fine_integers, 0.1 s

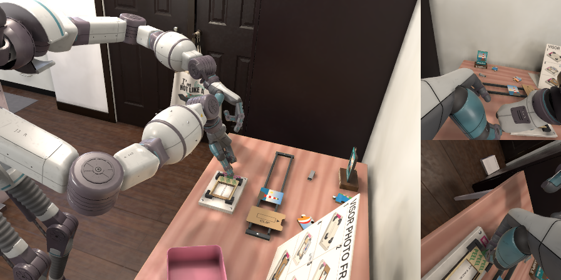R 767 164 38, 51 -46 -73, 12 87 -47, 0, tips 21 49 152, 25 65 154, 9 54 83. L 722 286 144, 6 -66 -74, -99 -11 2, 37, tips 21 -19 153, 21 -98 154, 9 -54 92. Base. Camera 878 -798 776, -16 83 -54, 97 22 4
76735,16401,3801,-258,25010,-6796,0,2138,4928,15219,2529,6486,15388,864,5391,8261,72186,28634,14368,19074,-16955,7142,3672,2145,-1883,15284,2103,-9753,15441,883,-5438,9245,0,0,0

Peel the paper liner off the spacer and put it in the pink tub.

76735,16402,3950,-266,25017,-6784,0,2337,6232,14816,2718,5350,14935,864,5387,7994,72201,28647,14353,19074,-16953,7140,3686,2108,-1890,15285,2107,-9757,15490,883,-5457,9192,2,7,0
